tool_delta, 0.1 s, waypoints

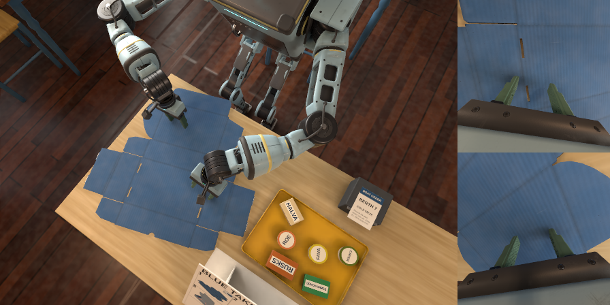R -216 924 449, 12 98 -15, -83 18 52, 60. L -114 923 181, -31 94 -16, -80 -17 57, 60. Base. Camera 946, -2 94 33, 100 2 0

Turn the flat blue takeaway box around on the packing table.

R500501506500498498501 L498499507499499500501 B500500500
